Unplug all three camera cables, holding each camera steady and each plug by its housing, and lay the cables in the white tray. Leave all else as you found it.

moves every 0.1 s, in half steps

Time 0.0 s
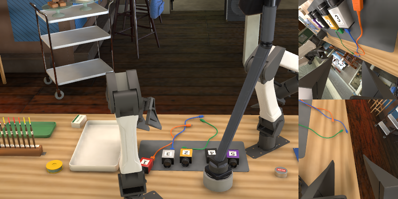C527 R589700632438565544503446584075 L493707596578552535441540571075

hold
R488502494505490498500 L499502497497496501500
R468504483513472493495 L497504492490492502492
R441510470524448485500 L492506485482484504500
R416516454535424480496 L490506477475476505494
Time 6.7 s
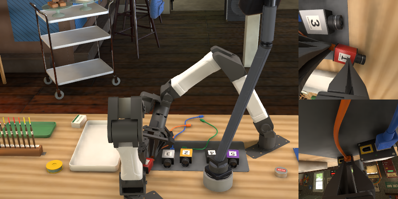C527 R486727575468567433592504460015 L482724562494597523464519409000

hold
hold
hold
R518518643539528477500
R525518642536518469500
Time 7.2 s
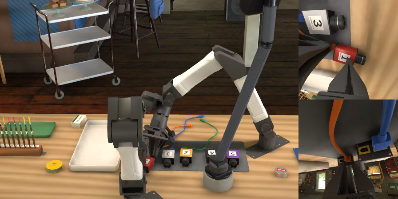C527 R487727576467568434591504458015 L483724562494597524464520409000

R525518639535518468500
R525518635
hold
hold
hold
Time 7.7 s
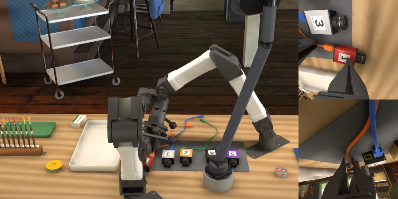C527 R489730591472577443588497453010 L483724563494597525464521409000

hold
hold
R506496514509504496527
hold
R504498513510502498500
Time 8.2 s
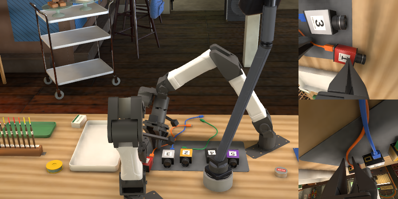C527 R491729591475579444588494453029 L483724563494597525464522409000

hold
R495496513
R493484501504500502500
R490470493503498504500
R487470482496492507500
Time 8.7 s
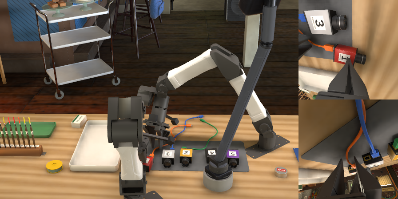C527 R490728591475580446588496453030 L483724563494597525464522409000

R488476471493488510503
R489482465487484511500
R489486460485482512500
R487488460482480513500
R487492460483480511500
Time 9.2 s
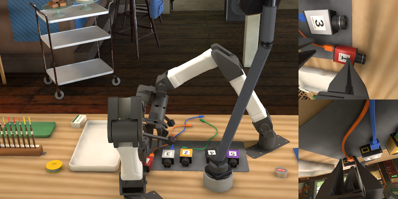C527 R488724585475573436593499463033 L483724563494597525464522409000

R486502461486482510500
R488514462489486508500
R491522466493492505500
R492526471
hold
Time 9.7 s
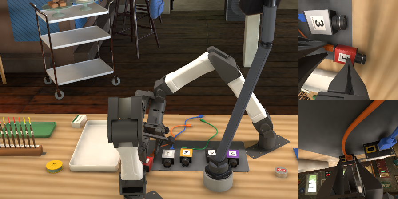C527 R485727577477567429596502471033 L483724563494597525464522409000

R501514489
hold
hold
R504506493499500497495
R504508488499500497467
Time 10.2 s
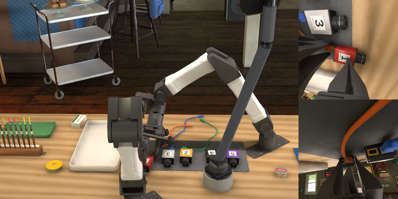C527 R485727576477566429596503471033 L483724563494597525464521409000

R506508489
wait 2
R500506496
R501510516507504499500
R502516539514508498500
R506520557521512495500
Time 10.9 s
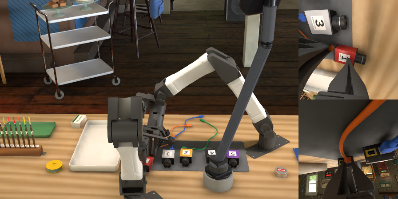C527 R486728577477567429595502470015 L483724563494597525464522409000

R509524574527516492500
R511528587531520489500
R514526582526518489500
R517522567523514490500
R518522561522512489500
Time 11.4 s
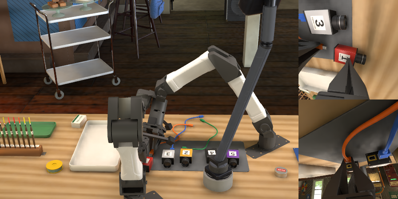C527 R486730588473576440593503462015 L483724563494597525464522409000

R517520554519512490500
hold
R516520535
hold
hold
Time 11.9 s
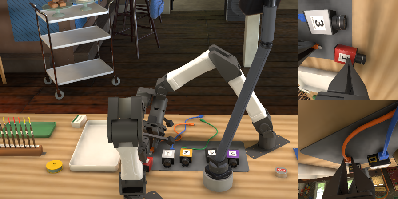C527 R487730591472578444592504460015 L483724563494597525464522409000

hold
hold
R517510532510504494500 L456564337426506525500
R519498537509504496500 L462552365439506522500
R526472541508506502500 L468540389450504519500
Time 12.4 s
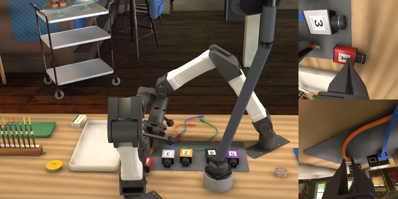C527 R487729593472578445591504459015 L483724563494597525464521409001

R532442539506506510500 L474530412460504515500
R535408541504506518500 L482524427467504512500
R536384548502508526500 L484518444472502510500
R539364563500508530500 L487514455477502509500
R546352576500510534500 L492510469486502506500
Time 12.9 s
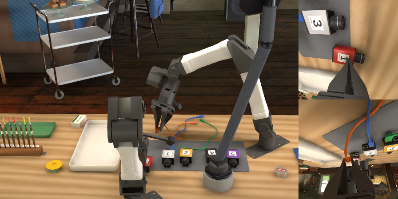C527 R493710603458574448587518455015 L482723563493596526464522409001

R554346582501510537500 L492506480491502504500
R560340583504512540500 L494504486494502503500
R567334589507514542500 L497502489
R575332593511514544500 L497500492496500503500
R574332588513514545500 L497500494
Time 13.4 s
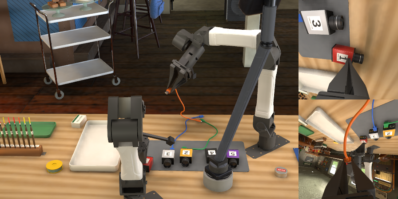C527 R506677623434561456574543448015 L482723564493596526464522409001

R568336574514514543500 L498500495497500501500
R552346552514510539500 L498500495
R536356535515506537500
R506378510516500533500 L500496496
R479398489516494531500 L502490496499502502500
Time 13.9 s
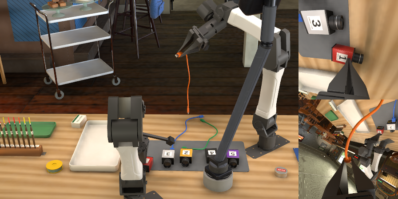C527 R516647634417544466555566449015 L482723564493596526464522409001

R449426473513488527500 L498476495
R426450459513482527500 L497460492
R406468451511480526500 L498444487
R394480452509480525500 L497436485502502501507
R382490450508480524500 L501438485504510505500
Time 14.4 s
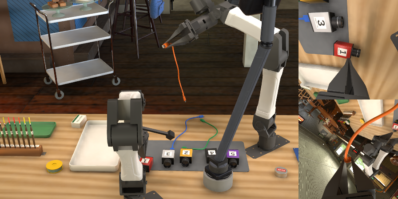C527 R500636627414531460546580462015 L482714562493596526463522410001

R375494446506480523500 L509446487509520509512
R361496439504482522500 L517464493513530514500
R352498434504482522500 L523480499518540518507
R347498434502484522500 L524488501520546522500
R355496436501488521500 L526492502522548523507
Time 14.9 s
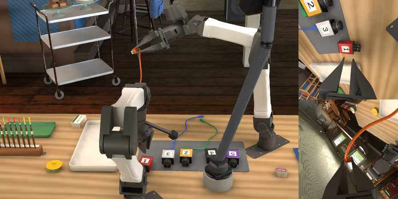C527 R470636615416518450537588470015 L485707560490592537442525422020

R374496439500490518500 L529496501519550524500
R392500444501492516500 L530498502519550524507
R412508452500494513500 L530498502519550524500
R428520460499496511500 L533498501520550522507
R443540470500494504500 L533496501520550522500
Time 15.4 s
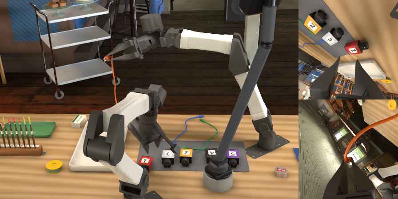C527 R448638604417509445529591471015 L492706561492584554415522453041

R457558478503494499500 L532494503520548522507
R472586476506490492500 L532494503522548523500
R481610467508488489500 L530496502520548522507
R484636453510484485500 L530496502519550524500
R481652441512482481500 L529496501519550524505
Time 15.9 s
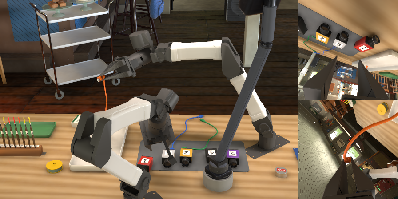C527 R442657598422517440537590477015 L498705561501574567401511489055

R481658432514482478500 L527496500518544521500
R483658424516480479500 L523498499516536517500
R490658425516480477500 L516498499511524510500
R494656429516480474500
R496658435517480473500 L503500499
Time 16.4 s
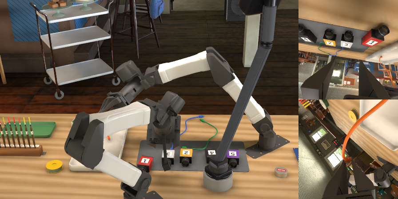C527 R438690583436536432554584493015 L503704562510567573401500513060

R494652443515480472500
R491646452515482472500
R492636464512486472500
R494614477511490474500
R498590487508492477500
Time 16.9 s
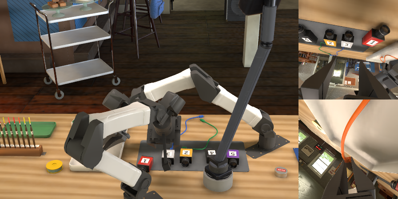C527 R437720573453554430570571508015 L503704561510567573401500514060

R499560497506494480500
R502538501505496487500
hold
hold
R502512501502500496500
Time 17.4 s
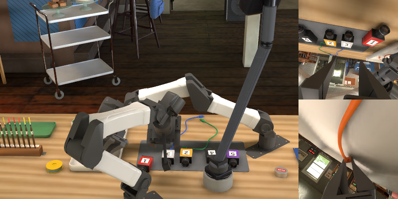C527 R437726573460559430575565512015 L503704561510567573401500514060

hold
hold
hold
R502512501
hold
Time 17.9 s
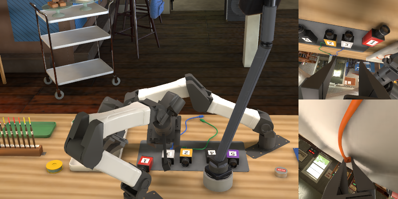C527 R437726573460559430575565512015 L503704561510567573401500514060

hold
hold
hold
hold
hold
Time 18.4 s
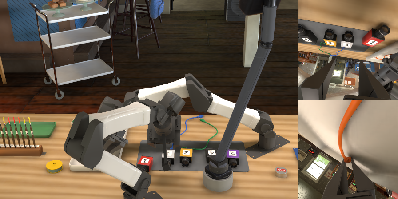C527 R437726573460559430575565512015 L503704561510567573401500514060

hold
hold
hold
hold
hold
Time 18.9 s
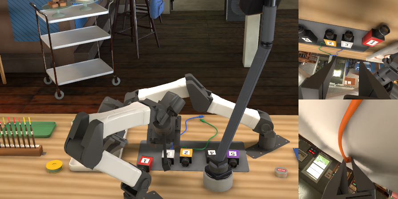C527 R437726573460559430575565512015 L503704561510567573401500514060

hold
hold
R496508500502500496517
R492500498
R503488506500500496500
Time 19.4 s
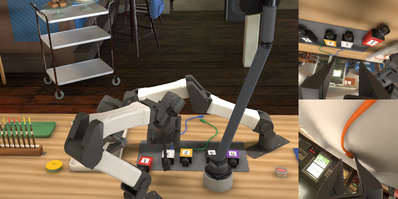C527 R435724573459559430574566512032 L503704561510567573401500514060

R520472513500500496500
R539440516499500497500
R557412525500502496500
R582416534498506487500
R603442536495510479500
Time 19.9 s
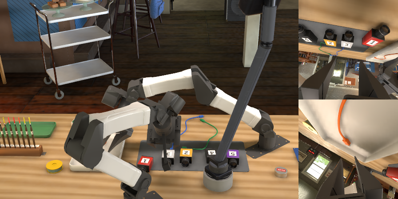C527 R444714577462561430578562511032 L503704561510567573401500514060

R623478532494512468500
R635504527494512461503 L499504502500500500500
R638512525492512455500 L500514509495500502500
R637512526490512454500 L501528516490500502500
R635512527491514457500 L500538522485500503500
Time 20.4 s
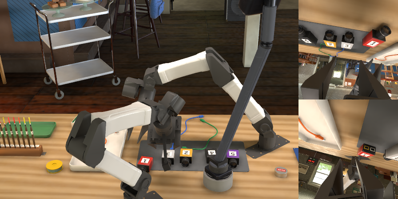C527 R472713584474566430593538501035 L503706563510569572401500514060

R635516527490514459500 L499544524483500502500
R633524526489514460500 L499546524483500502500
R627532525489514460500 L498546526483500502500
R608530522491512466500 L500544527482500504500
R584522517493508474500 L500540525483500502500
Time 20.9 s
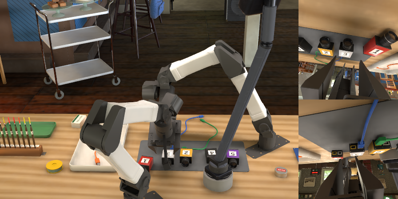C527 R499719589487567427599508489035 L503715568509578562401500514060

R550510508494506486500 L501526516487500502500
R525504504497502494500
R511500501
L502498505
hold
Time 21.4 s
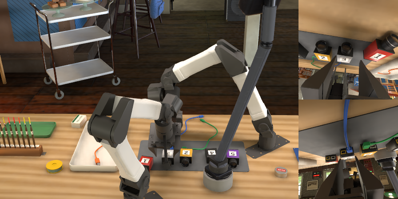C527 R505721590490567426599502488035 L503719570508581558401499514060

R506508497 L504504505494500499500
R508520493 L508512506487498500500
R505530491 L509524509482498500500
R500530487500500500500 L508534511481498501500
R499530481 L505540516
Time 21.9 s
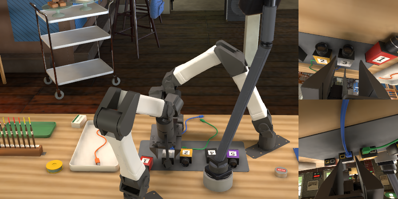C527 R506725589489567426599502487035 L504722571507586550401500514060

R499530479 L505540521493498501500
L504526518
R502514492
L499508502
hold
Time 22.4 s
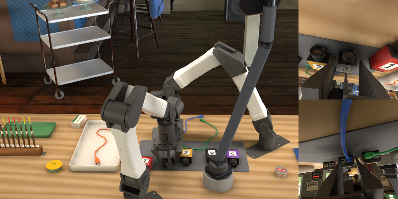C527 R505728587489567426599502488035 L505727574507587548401501513060

R504506497499500497493 L497506496497500501497
L497506494
R502506496499500497470 L497506489499500502473
R502506496
L493504492
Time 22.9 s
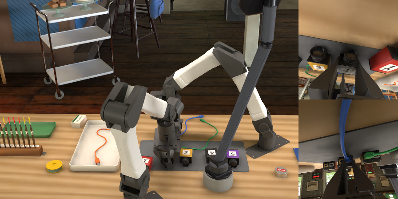C527 R505728587490567426599502488015 L505728573507587548401501513044

hold
R502506501501500498500 L491508486496500503500
R501510516507502499500 L478528464482500509500
R499512536516504499500 L462550435467502516500
R496516555522506500500 L444566401452502527500
R494518576531508501500 L425580366438502533500
R491520595538510500500 L410588340428502539500
R491522613545512501500 L393594316418504545500
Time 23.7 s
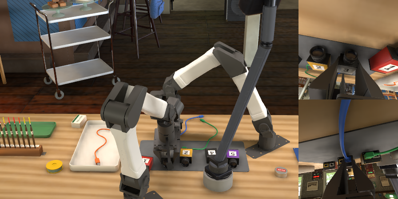C527 R505728589489568428599502487015 L505729572508589545401502513043

R492522624549514501500 L380594298411504550500
R492524633551516502500 L374592288407504553500
R491524626549514501500 L370590286
L368590287406502555500
L368590287
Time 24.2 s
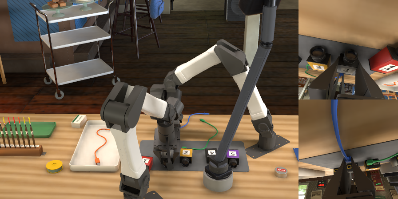C527 R505730602485579441598504481015 L506730570508589544401503514043

hold
hold
hold
hold
hold
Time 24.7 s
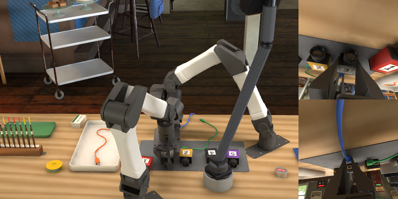C527 R505730602485579441598504481015 L506730570508589544401503514043

hold
hold
hold
hold
R498510535516500504500 L386576316421502547500
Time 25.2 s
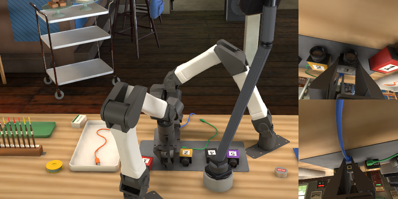C527 R505730602485579441598504481015 L506730570508589544401502514043

R502504544516502508500 L401560347436500541500
R508492558511512517500 L418548372447500533500
R515474571506522528500 L435538396456500529500
R522446584500528538500 L448532414465500524500
R525416590500530547500 L458526433473500517500
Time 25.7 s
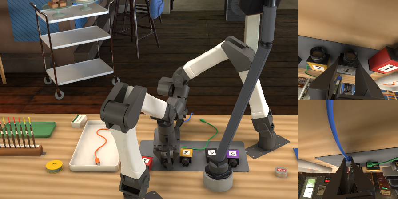C527 R507726613468577445594519471015 L505728571507588547401501512043

R528388602501530555500 L470518453480502512500
R533368614505532559500 L483514468488502510500
R536356622510532559500 L489510478492502507500
R537346623514530559500 L491506486495502504500
R537342614518526557500 L494504490496502503500
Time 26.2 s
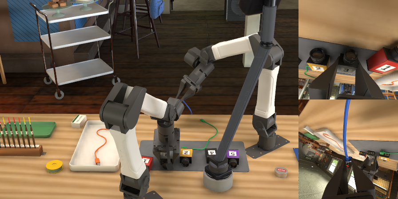C527 R514699638427557462569556453015 L504727572506588547401500512043

R536336604522522557500 L498502495497502501500
R531328588528516555500 L500502496498502499500
R525326569531508552500 L501502498500502500518
R521326547533502549500
R517326527532496546500 L501500498
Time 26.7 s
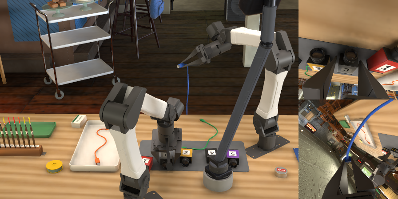C527 R520665656407531479537584460015 L504727572506588548401500513061

R514336512529492540500 L502498501501500498500
R508352502525490534500 L502492501
R497378489520486526500 L504478497
R480404478517484520500 L503464495
R462436469511484513500 L502452492
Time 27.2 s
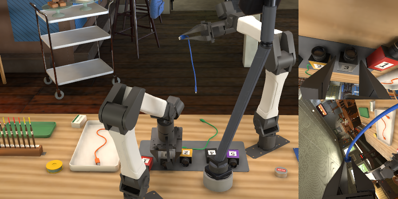C527 R520637656404513475519595476015 L504725571506588548401500513061

R441464453508482506500 L501446489
R417482434504478502500 L505442487503500499500
R400488423504476500500 L510442485507500499500
R383492409504476500500 L528444481517500498500
R371494397504478500500 L547448475528502494500
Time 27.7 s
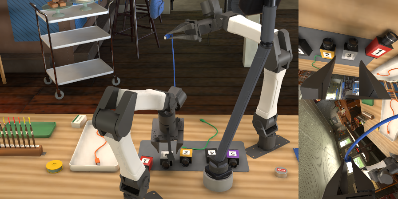C527 R503633643409512461521596482015 L506713568507586551401500513061

R363496386504480502500 L562452472535502493500
R358496383504480502500 L566456469538502493500
R355494384503482504500 L560466472535502493500
R358490392503484504500 L548476478528502494500
R372488399503486504500 L530486486518502496500
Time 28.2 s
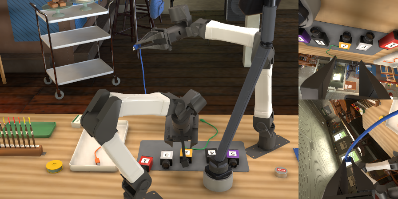C527 R472633620415513449523596486015 L519704563511570571401502514061

R386490407502488505500 L514494491
R401496417502490505500
R414504431500492504500
R429512442 L500500500
R441522453502496501500
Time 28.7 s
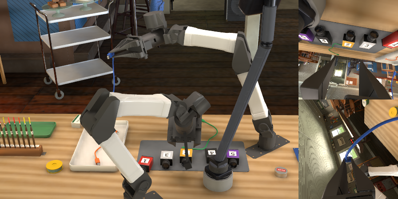C527 R451634604418512443522597488015 L521704562512567573401502515061

R458548464504494497500
R470574471504492493500
R482604470506490488500
R491630461507488483500
R498648452507486479500
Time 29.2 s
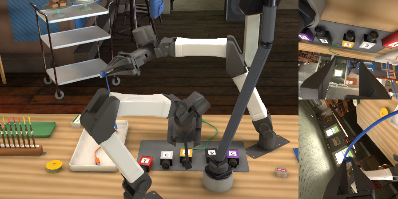C527 R445651596423520439530595492015 L521704562512567573401502515061

R500660444507484474500
R495660436508484468500
R491658430508482463500
R496656430507482461500
R499652432507482461500
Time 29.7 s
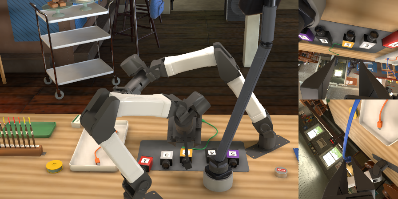C527 R445685583438539432552585502015 L521704562512567573401502515061

R503648438505482464500
R505646444505484469500
R500642457507486470500
R494632472506486471500
R487610491507488474500
